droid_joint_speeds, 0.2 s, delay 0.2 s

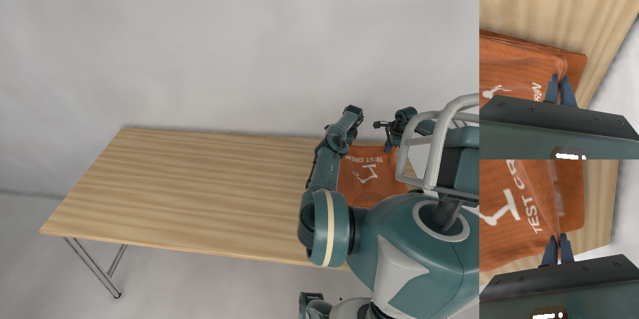R joints 91 11 -100 39 -88 74 -62, 676 -151 944, 21 0 -98, 98 1 21, 8. L joints 91 -8 -115 20 -72 73 117, 672 52 942, 20 1 -98, 98 -1 20, 7. Torso joints 401. Base. Camera -356 341 1751, 73 13 -67, 15 -99 -4

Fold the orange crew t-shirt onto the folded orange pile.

[0.00, 0.00, 0.00, 0.00, 0.00, 0.00, 0.00, 0.96, 0.00, 0.02, 0.00, 0.03, 0.00, -0.01, 0.01, 0.96, 0.000, 0.000, 0.000, 0.00]
